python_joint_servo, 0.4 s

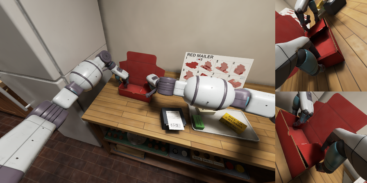R joints 89 48 -85 116 16 -62 63, 752 -118 81, 36 -8 -93, 90 30 32, 32, tips 18 22 153, 22 93 154, 8 54 93. L joints 78 22 -44 65 82 -85 -76, 835 89 41, 12 -3 -99, 19 98 -1, 0, tips 21 -44 153, 25 -68 152, 9 -57 75. Torso joints 486. Base. Head -2 44. Camera 190 -3 595, 72 -2 -70, -3 -100 0
right.servo_j([1.553, 0.845, -1.486, 2.017, 0.284, -1.082, 1.105])
right.gripper.move(0.032)
right.move_thumb(0.018, 0.022, 0.153)
right.move_index(0.022, 0.093, 0.154)
right.move_middle(0.008, 0.054, 0.093)
left.servo_j([1.364, 0.388, -0.766, 1.133, 1.438, -1.481, -1.331])
left.gripper.move(0.000)
left.move_thumb(0.021, -0.044, 0.153)
left.move_index(0.025, -0.068, 0.152)
left.move_middle(0.009, -0.057, 0.075)
torso.move(0.486)
base.move(0.000, 0.000, 0.000)
head.move(-0.029, 0.776)

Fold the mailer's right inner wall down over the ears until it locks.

right.servo_j([1.623, 0.750, -1.481, 1.874, 0.643, -1.220, 0.978])
right.gripper.move(0.013)
right.move_thumb(0.022, 0.029, 0.153)
right.move_index(0.023, 0.088, 0.154)
right.move_middle(0.008, 0.053, 0.089)
left.servo_j([1.361, 0.379, -0.766, 1.104, 1.443, -1.479, -1.347])
left.move_thumb(0.024, -0.070, 0.143)
left.move_index(0.027, -0.055, 0.146)
left.move_middle(0.009, -0.056, 0.079)
torso.move(0.485)
